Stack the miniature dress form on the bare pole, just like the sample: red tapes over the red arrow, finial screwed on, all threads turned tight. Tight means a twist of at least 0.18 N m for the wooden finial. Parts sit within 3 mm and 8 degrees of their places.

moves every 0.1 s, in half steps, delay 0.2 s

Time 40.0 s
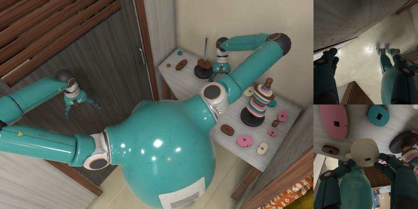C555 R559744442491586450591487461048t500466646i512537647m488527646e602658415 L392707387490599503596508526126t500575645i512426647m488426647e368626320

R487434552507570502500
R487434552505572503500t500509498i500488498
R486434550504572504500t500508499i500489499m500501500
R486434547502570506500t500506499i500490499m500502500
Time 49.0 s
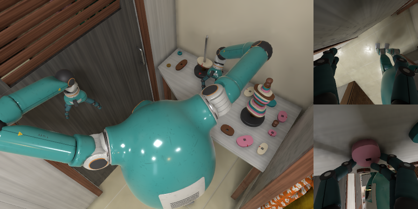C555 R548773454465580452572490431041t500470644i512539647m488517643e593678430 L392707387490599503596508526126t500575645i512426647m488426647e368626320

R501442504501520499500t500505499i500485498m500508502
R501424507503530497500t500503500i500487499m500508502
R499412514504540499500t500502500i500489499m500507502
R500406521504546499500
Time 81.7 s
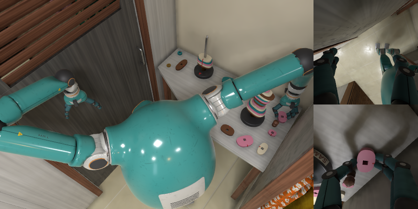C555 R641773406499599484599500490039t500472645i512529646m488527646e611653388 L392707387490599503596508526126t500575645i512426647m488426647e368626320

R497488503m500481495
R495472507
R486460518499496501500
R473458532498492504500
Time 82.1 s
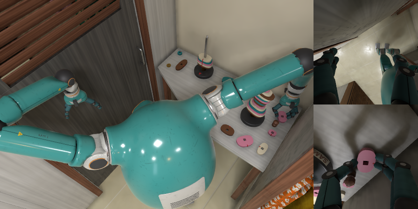C555 R641772406499599484600500490037t500473645i512529646m488527646e611651386 L392707387490599503596509526126t500575645i512426647m488426647e368626320

R453464553497486505500
R437470567497482505500
R425476569497480505500
R419480562497478505500
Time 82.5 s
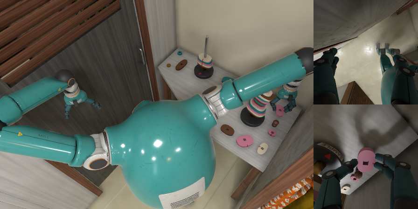C555 R633763415497598483600502498037t500473645i512529646m488527646e610648385 L392707387490599503596509526126t500575645i512426647m488426647e368626320

R412484557497476505500
R411484553498476504500
R407488548500474503500
R404492543501474504500
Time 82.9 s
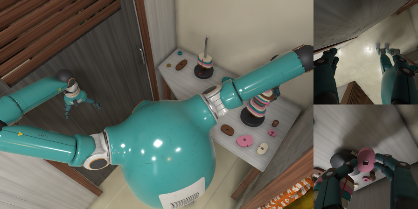C555 R615759428498598480599505515037t500473645i512529646m488527646e609648388 L392707387490599503596509526126t500575645i512426647m488426647e368626320

R402498537503474503500
R399504531503474500500
R398510524503474500500
R396514515503474500500
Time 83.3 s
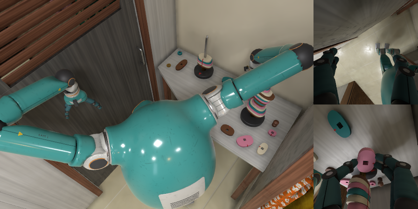C555 R594758436500598481594506533037t500473645i512529646m488527646e609651394 L392707387490599503596509526126t500575645i512426647m488426647e368626320

R396518510503476497500
R396522507504476496500
R398524505504478496500
R402526501504480496500
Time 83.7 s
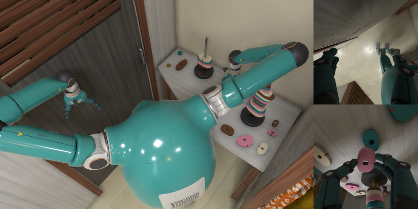C555 R572761439505599484586504551037t500473645i512529646m488527646e608660405 L392707387490599503596509526126t500575645i512426647m488426647e368626320

R423530501503486497500
R449532500503490497500e477538547
R476526500501494499500
R490518501
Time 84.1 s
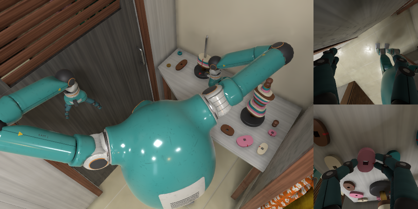C555 R554767440510599488579500561037t500473645i512529646m488527646e603671417 L392707387490599503596509526126t500575645i512426647m488426647e368626320

R500518500
R501520499
R500516500
R500510500
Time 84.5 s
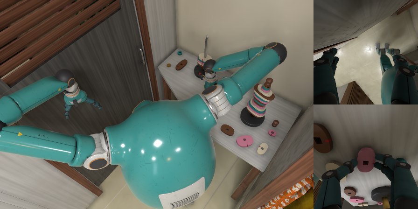C555 R552771440510599488578499563037t500473645i512529646m488527646e602673420 L392707387490599503596508526126t500575645i512426647m488426647e368626320

hold
hold
Rt500512497i500489498m500490498
R500500500t500499500i500499500m500499500
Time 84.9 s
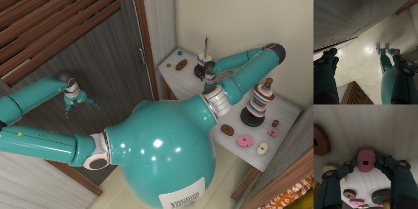C555 R551773440510599488578499563037t500473645i512529646m488527646e602674420 L392707387490599503596508526126t500575645i512426647m488426647e368626320

Rt500499500i500501500m500501500
R500498500499500499500t500498500i500503500m500503500
R500488500496506493500t500498500i500504500m500504500
R499476501491514487500t500492500i500509500m500509500
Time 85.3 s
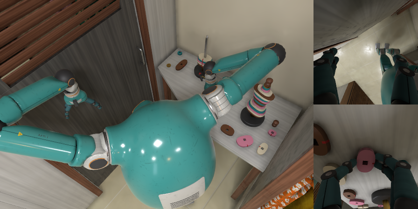C555 R551773440511599488578499563042t500470645i512530646m488529646e602674420 L392707387490599503596509526126t500575645i512426647m488426647e368626320

R499464501483522478500t500490500m500509500
R499458501475528472500t500496500i500502500m500504500
R499456499472532471500t500498500i500500501m500502500
R502460496472530474500i500499500
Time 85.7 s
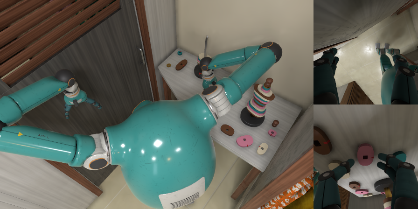C555 R552766439522594474586494551057t500462645i512537646m488537646e598675425 L392707387490599503596509526126t500575645i512426647m488426647e368626320

R503476495483518483500
R502492496493506493500
hold
R500502500
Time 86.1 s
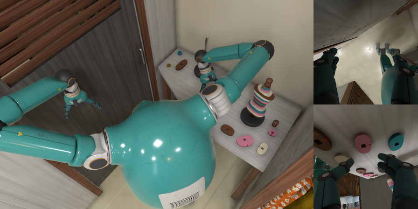C555 R552760438529586459591488539057t500463645i512536646m488537646e594677429 L392707387490599503596509526126t500575645i512426647m488426647e368626320

R501506501497502500500
R500508500495504497500
R500516500492508494500
R500524500489512491500
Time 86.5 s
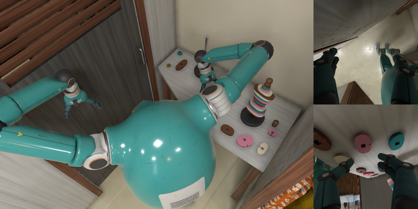C555 R552761438529585456592488538057t500463645i512536646m488537646e594678430 L392707387490599503596509526126t500575645i512426647m488426647e368626320

R500520500491510492500
R500512500495504497500
hold
hold
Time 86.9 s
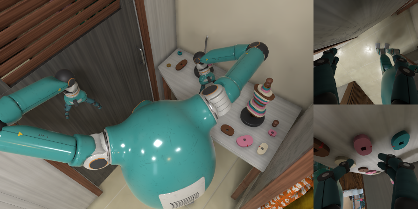C555 R552765438530581449593486533057t500463645i512536646m488537646e591682433 L392707387490599503596509526126t500575645i512426647m488426647e368626320

R499500501500500500500
hold
R500502500
R500512500500498500500
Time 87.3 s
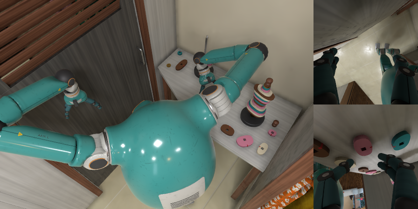C555 R552765438530581449593486533057t500463645i512536646m488537646e591682433 L392707387490599503596508526126t500575645i512426647m488426647e368626320

R500524500500496500500
R499530501
R499530501t500504500i500496500m500496500
R500524500t500512500i500488500m500488500
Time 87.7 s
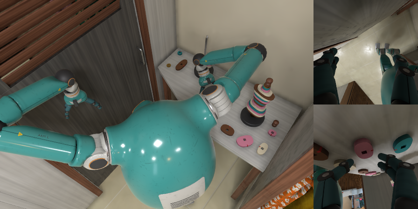C555 R552769438531581450593486534057t500463645i512536646m488537646e590685434 L392707387490599503596509526126t500575645i512426647m488426647e368626320

R500516500
R500508500t500502500i500498500m500498500
R500504500t500509497i500493498m500493498
Rt500518494i500485496m500487496
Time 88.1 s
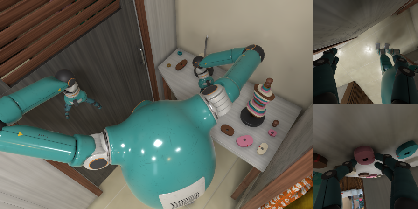C555 R552773438531581450593486534039t500472645i512529647m488527647e589687434 L392707387490599503596509526126t500575645i512426647m488426647e368626320

R501504501t500524492i500480495m500482495
Rt500521493i500480494m500487496
R501500499t500521493i500475493m500491498
R501484501501508499500t500518494
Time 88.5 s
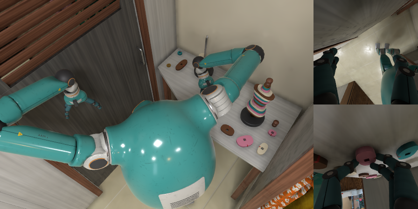C555 R552773438531581450593486534028t500477644i512531647m488513642e589687434 L392707387490599503596508526126t500575645i512426647m488426647e368626320

R501466504501518499500t500516495i500478495m500500501
R498444510504530499500t500509497i500481496m500505502
R496428517506540498500t500503500i500486498m500510504e521450481
R494420527507552496500t500500501i500489498m500511503
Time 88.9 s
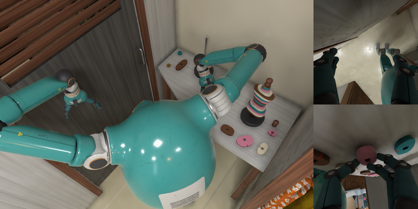C555 R552766439525581448596485522026t500478644i512532647m488510642e591683432 L392707387490599503596509526126t500575645i512426647m488426647e368626320

R491418538507562496500m500509502
R490422543506566498500t500502499i500490498
R490426546507568499500m500503501
R492430545507568499500
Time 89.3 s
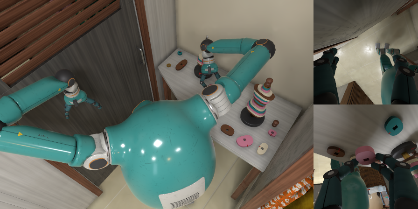C555 R550749446503584446596482479035t500474646i512529647m488521645e596673427 L392707387490599503596508526126t500575645i512426647m488426647e368626320

R495432542507570499500t500506498i500491498m500499500
R496432541507570499500t500508498i500490498
R496432541506570500500t500509498m500497499
R498436540504570502500i500489497
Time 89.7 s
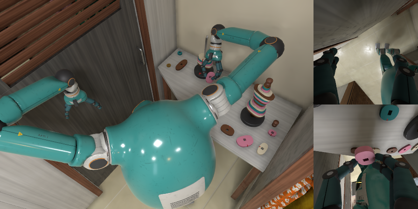C555 R547734456478587456572485433035t500473645i512529647m488522646e600666420 L392707387490599503596509526126t500575645i512426647m488426647e368626320

R499436538505572503500t500508498
R501434537505572503500t500507498
R499432535504572504500
R500430533505572506500
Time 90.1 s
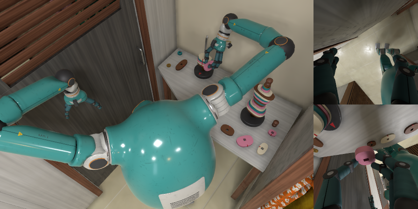C555 R547720465457587477529489405033t500474645i512529647m488520645e605659411 L392707387490599503596508526126t500575645i512426647m488426647e368626320

R501428531504570507500
R502428536502568509500
R502430544502568509500
R502440557502568509500
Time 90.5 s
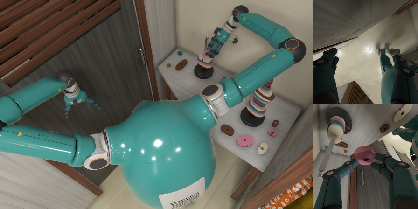C555 R547704472448585505478492403033t500474645i512529647m488520645e607653401 L392707387490599503596508526126t500575645i512426647m488426647e368626320

R502452571501566510500
R502466584501560510500
R501478588501554510500
R499490562501536507500
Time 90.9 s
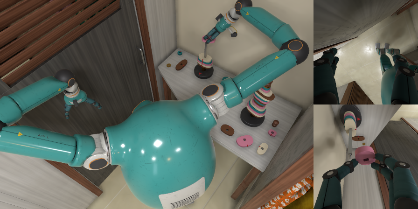C555 R547693488450581530436489424033t500474645i512529647m488520645e607653402 L392707387490599503596509526126t500575645i512426647m488426647e368626320

R500498530501516504500t500509498i500488497m500499500
R501502507501506501500t500507498i500489497m500500501
Ri500490498
Rm500501500
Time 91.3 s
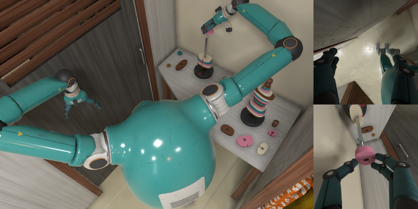C555 R547692497453579539424486436033t500474645i512529647m488519645e606655406 L392707387490599503596509526126t500575645i512426647m488426647e368626320

Rt500506499
hold
R500500500
hold
hold
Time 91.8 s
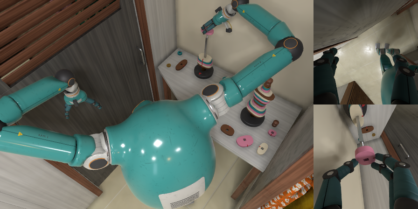C555 R547692496453579539424487436034t500473646i512529647m488520645e606655406 L392707387490599503596509526126t500575645i512426647m488426647e368626320

R503510500m500501500
R504520499501500499500
R504528499
R501530499503500500500
R500528500
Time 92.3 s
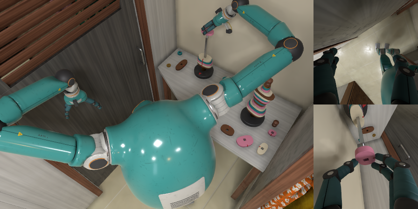C555 R547695496454579540424488436034t500473646i512529647m488521645e606655405 L392707387490599503596508526126t500575645i512426647m488426647e368626320

R501522499
R500520500
R500518500
R500518500
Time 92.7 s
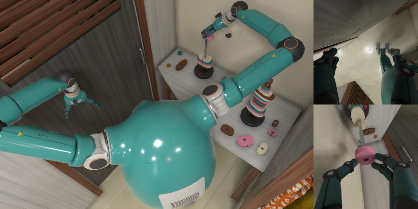C555 R548700496453579540424488436034t500473646i512529647m488521645e607655405 L392707387490599503596509526126t500575645i512426647m488426647e368626320

R500520500
R500528500
R500542500
R500562500
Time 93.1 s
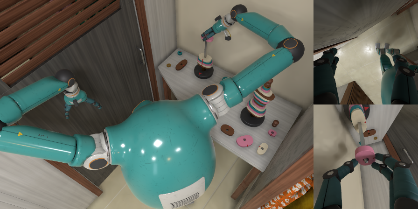C555 R548705496453579540424488436034t500473646i512529647m488521645e607655405 L392707387490599503596508526126t500575645i512426647m488426647e368626320

R500578500
R500592500
R501598499
R501586499
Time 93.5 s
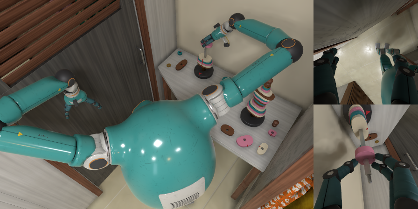C555 R547719497453579540424488436034t500473646i512529647m488521645e606658407 L392707387490599503596508526126t500575645i512426647m488426647e368626320

R500562500t500507498i500489497m500499500e493510519
R500540500t500509497i500488497m500498499e495506512
R500524500t500507498i500489498m500499500
R501520499t500506499i500490498
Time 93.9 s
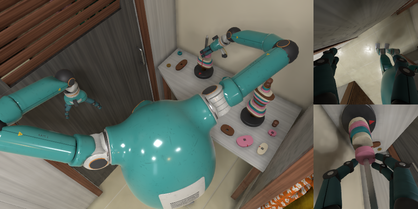C555 R547735497453579540424488436034t500473646i512529647m488521645e606661411 L392707387490599503596509526126t500575645i512426647m488426647e369626320

R500508500t500507498i500489497
Rt500506498
hold
Ri500490498
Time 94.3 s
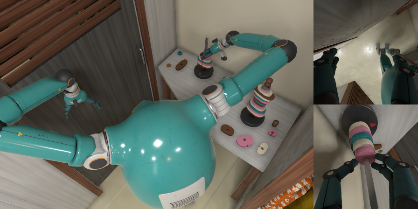C555 R547739497453579540424488436034t500473646i512529647m488520645e605663412 L392707387490599503596508526126t500575645i512426647m488426647e368626320

Rt500508498i500489498m500499500
Rt500511497i500487497m500497499
Rt500513497i500485497m500496499
Rt500510497i500488497
Rt500503499i500496499m500501500
R500498500t500498500i500501500m500504501
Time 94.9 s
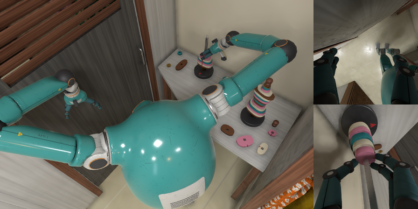C555 R547739497453579540424488436032t500474645i512529647m488517644e605663412 L392707387490599503596509526126t500575645i512426647m488426647e368626320

Rt500497500i500502500m500505501
R501496499500498500500t500496500i500503500m500506501
R505486493500490497500t500495500i500504500m500506500
R509472486502480493500t500491500i500507500m500514501
R513462472502466490500t500493500i500505500
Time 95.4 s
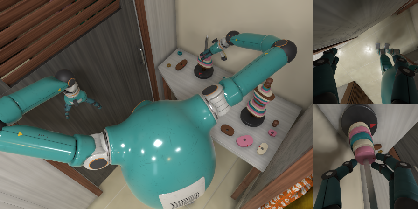C555 R548738496453579539425488435039t500470645i512532647m488522645e606662411 L392707387490599503596509526126t500575645i512426647m488426647e368626320

R514462455501452486500t500498500i500500499m500507501
R506472441499440484500m500502500
R495488432498432483500i500498500
R481498431499426484500
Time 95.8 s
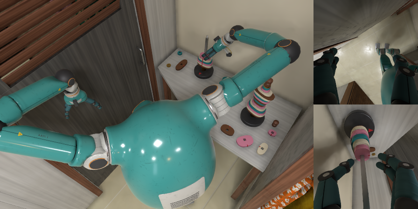C555 R550731489451583527446495416053t500464645i512535646m488533646e607659407 L392707387490599503596508526126t500575645i512426647m488426647e368626320

R471506435498422486500m500501500
R465512443495422486500
R465520448495422486500
R466524450495422488500
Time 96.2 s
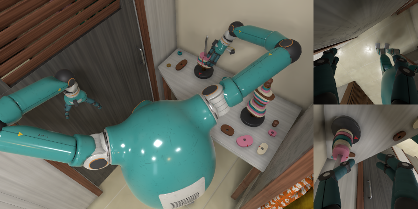C555 R546731473454589499497498400052t500465645i512534647m488533646e605660410 L392707387490599503596509526126t500575645i512426647m488426647e368626320

R467528451494422490500
R467532454492424491500e467530556
R469536456491424492500e461530559
R469538456489424494500e459532556
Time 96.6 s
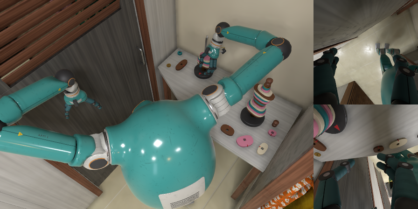C555 R539737462471592474552492415052t500465645i512534647m488534646e600667421 L392707387490599503596509526126t500575645i512426647m488426647e368626320

R467542451486422496500e456540556
R467540451487422498500e452538551
R469546447485424498500
R468544449484426501500
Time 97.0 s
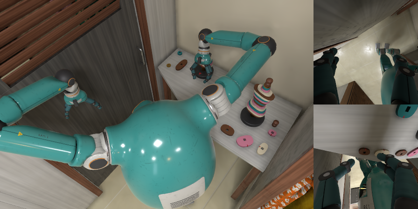C555 R533745452495590456589484458052t500465645i512534647m488534646e590674433 L392707387490599503596509526126t500575645i512426647m488426647e368626320

R469552444482428500500
R473554449484436501500
R478552458489448502500
R486544472490464504500
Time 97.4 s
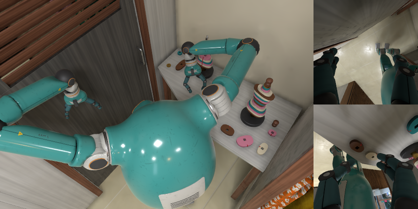C555 R527755440523584450597481513052t500465645i512534647m488534646e578685442 L392707387490599503596509526126t500575645i512426647m488426647e369626320

R492534485493478501500
R498522494497488500500
R499512499499494501500
hold
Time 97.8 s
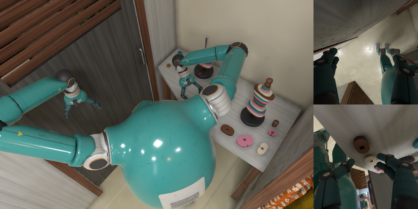C555 R525764435534581452591484537052t500465645i512534647m488534646e573691444 L392707387490599503596509526126t500575645i512426647m488426647e369626320

R500500500500500500500
hold
hold
R500512500
R500524500
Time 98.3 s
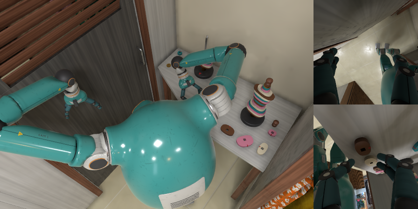C555 R525765435534581452591484539052t500465645i512534647m488534646e572691444 L392707387490599503596508526126t500575645i512426647m488426647e369626320

R501530499
R500530500t500504500i500496500m500496500
R499524499t500512500i500488500m500488500
R500516500t500512500i500488500
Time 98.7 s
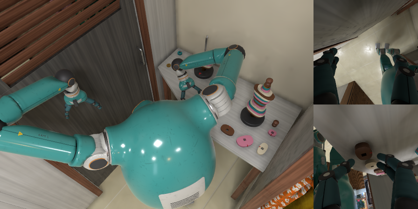C555 R525771435534581452591484539051t500466645i512534647m488533646e571694444 L392707387490599503596509526126t500575645i512426647m488426647e369626320

R500508500t500502500i500498500m500499500
R500504500t500509497i500493498m500494499
Rt500517493i500485495m500488496
Rt500523491i500479493m500482494
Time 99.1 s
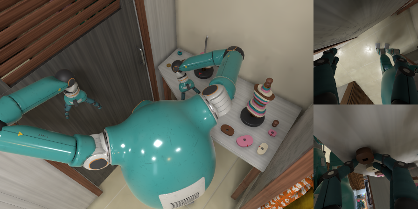C555 R525773434534581452591485539035t500475645i512527647m488526646e571696444 L392707387490599503596508526126t500575645i512426647m488426647e369626320

Rt500518493i500481494m500488496
R500498500500502500500t500514496i500481495m500496500
R501484501500508500500t500507499i500484496m500505503
R501464504500518500500t500505500i500485497m500507503e517472498
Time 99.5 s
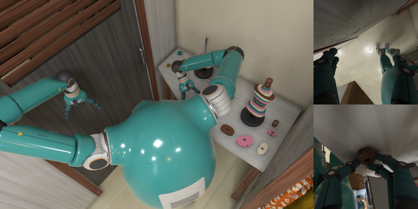C555 R525773435534581452591484538023t500479643i512528647m488510642e571696444 L392707387490599503596509526126t500575645i512426647m488426647e369626320

R504444513501530501500t500505499
R506430519501542501500t500506498i500487497
R507418532501554501500t500506498i500489498m500502501
R509418540500564500500m500502500
